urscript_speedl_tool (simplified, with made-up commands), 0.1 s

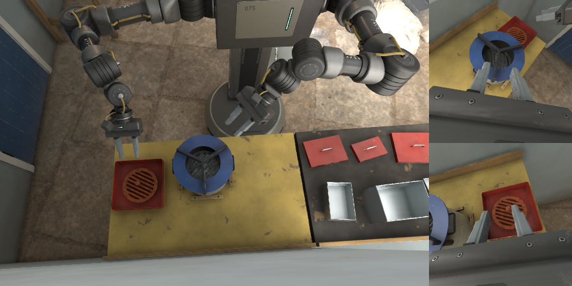R -315 866 286, 3 68 -73, -100 0 -4, 40. L 35 771 341, -64 64 -43, -55 0 83, 38. Base. Camera 1065, -3 94 35, 100 3 0

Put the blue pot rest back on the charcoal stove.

halt
